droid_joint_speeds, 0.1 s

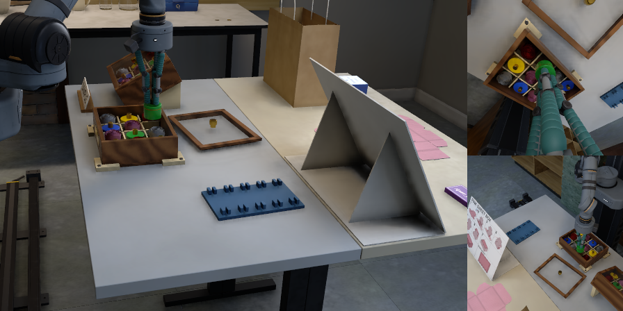R joints 27 -75 39 94 -14 54 -55, 470 229 919, 0 1 -100, 100 -4 0, 11. Torso joints 769. Base. Camera 231 -1197 1435, 28 86 -42, 96 -29 5

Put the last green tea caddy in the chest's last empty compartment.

[0.06, -0.09, 0.17, 0.07, 0.05, -0.32, 0.16, 1.00, 0.000, 0.000, 0.000, 0.00]
